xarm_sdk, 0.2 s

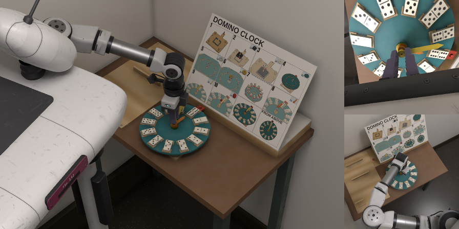R 649 -87 75, 0 0 -100, 99 14 0, 15. Base. Camera -527 -735 1422, 62 35 -70, 47 -88 -2
arm.set_servo_cartesian([649.5, -86.7, 74.9, -179.9, -0.1, 97.9])
arm.set_gripper_position(115)
base.move(0.0, 0.0, 0.0)

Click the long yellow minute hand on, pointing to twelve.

arm.set_servo_cartesian([649.3, -86.7, 72.6, -179.9, -0.1, 90.6])
arm.set_gripper_position(0)
base.move(-0.2, -0.1, 0.0)
